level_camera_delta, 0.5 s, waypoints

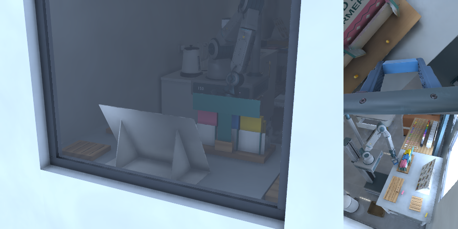R 239 654 2001, -25 96 -9, -34 0 94, 53. Base. Camera 1507, 0 29 96, 100 1 0

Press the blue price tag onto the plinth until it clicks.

R554505428500421500490 B500500500
